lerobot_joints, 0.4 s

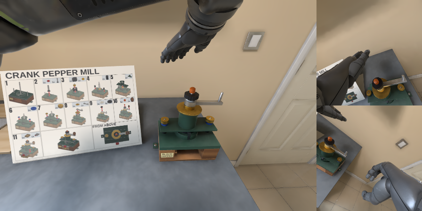R joints 159 62 -84 99 -78 110 -140, 402 -322 303, 0 0 -100, 100 1 0, 36, tips 15 21 124, 23 72 125, 6 72 126, -10 40 66, -21 39 60. L joints 149 2 -87 77 88 -94 94, 511 -94 269, 17 -17 -97, -95 -28 -12, 30, tips 56 -103 75, 27 -144 96, 4 -154 102, -18 -145 97, -40 -122 85. Torso joints 130. Base. Head 0 17. Camera 218 -2 363, 85 0 -52, 0 -100 0
{"right_j1.pos": 159.2, "right_j2.pos": 61.5, "right_j3.pos": -83.7, "right_j4.pos": 99.0, "right_j5.pos": -77.5, "right_j6.pos": 110.2, "right_j7.pos": -140.2, "right_grip.pos": 37, "right_thumb_x.pos": 14.9, "right_thumb_y.pos": 21.5, "right_thumb_z.pos": 124.2, "right_index_x.pos": 23.4, "right_index_y.pos": 72.0, "right_index_z.pos": 125.0, "right_middle_x.pos": 6.1, "right_middle_y.pos": 72.3, "right_middle_z.pos": 125.8, "right_ring_x.pos": -10.0, "right_ring_y.pos": 40.5, "right_ring_z.pos": 65.9, "right_little_x.pos": -21.4, "right_little_y.pos": 39.0, "right_little_z.pos": 59.8, "left_j1.pos": 149.1, "left_j2.pos": 1.8, "left_j3.pos": -87.1, "left_j4.pos": 76.6, "left_j5.pos": 88.2, "left_j6.pos": -94.4, "left_j7.pos": 93.7, "left_grip.pos": 32, "left_thumb_x.pos": 56.0, "left_thumb_y.pos": -103.3, "left_thumb_z.pos": 75.0, "left_index_x.pos": 26.5, "left_index_y.pos": -143.8, "left_index_z.pos": 96.5, "left_middle_x.pos": 4.5, "left_middle_y.pos": -153.7, "left_middle_z.pos": 102.2, "left_ring_x.pos": -17.9, "left_ring_y.pos": -144.9, "left_ring_z.pos": 97.3, "left_little_x.pos": -39.8, "left_little_y.pos": -122.3, "left_little_z.pos": 85.3, "t1.pos": 130.3, "forward.pos": 0.0, "left.pos": 0.0, "turn_left.pos": 0.0, "pan.pos": -0.1, "tilt.pos": 17.0}

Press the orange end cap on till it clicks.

{"right_j1.pos": 159.4, "right_j2.pos": 61.4, "right_j3.pos": -83.6, "right_j4.pos": 98.7, "right_j5.pos": -77.5, "right_j6.pos": 110.4, "right_j7.pos": -140.3, "right_grip.pos": 37, "right_thumb_x.pos": 14.7, "right_thumb_y.pos": 21.8, "right_thumb_z.pos": 124.4, "right_index_x.pos": 23.4, "right_index_y.pos": 72.1, "right_index_z.pos": 125.0, "right_middle_x.pos": 6.1, "right_middle_y.pos": 72.2, "right_middle_z.pos": 125.8, "right_ring_x.pos": -10.1, "right_ring_y.pos": 40.5, "right_ring_z.pos": 65.2, "right_little_x.pos": -20.6, "right_little_y.pos": 38.8, "right_little_z.pos": 59.9, "left_j1.pos": 148.6, "left_j2.pos": 1.5, "left_j3.pos": -93.7, "left_j4.pos": 86.5, "left_j5.pos": 77.8, "left_j6.pos": -87.9, "left_j7.pos": 95.2, "left_grip.pos": 30, "left_thumb_x.pos": 52.8, "left_thumb_y.pos": -104.8, "left_thumb_z.pos": 74.5, "left_index_x.pos": 26.6, "left_index_y.pos": -143.9, "left_index_z.pos": 96.4, "left_middle_x.pos": 4.4, "left_middle_y.pos": -154.2, "left_middle_z.pos": 101.1, "left_ring_x.pos": -17.8, "left_ring_y.pos": -144.2, "left_ring_z.pos": 98.2, "left_little_x.pos": -39.6, "left_little_y.pos": -122.0, "left_little_z.pos": 85.8, "t1.pos": 129.1, "forward.pos": 0.0, "left.pos": -0.1, "turn_left.pos": 0.0, "pan.pos": 0.0, "tilt.pos": 17.2}
